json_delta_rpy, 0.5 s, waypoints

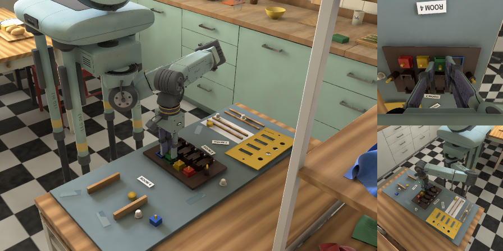R 574 -55 69, 0 1 -100, -100 -1 0, 23. Base. Camera 1330 -679 770, -62 58 -53, 67 74 1

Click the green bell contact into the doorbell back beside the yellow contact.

{"arm": {"position": {"x": -0.3, "y": 0.6, "z": -7.5}, "rotation": {"roll": 0.0, "pitch": 0.0, "yaw": -0.5}, "grip": 0.11}, "base": {"forward": -0.1, "left": 0.2, "turn_left": 0.0}}
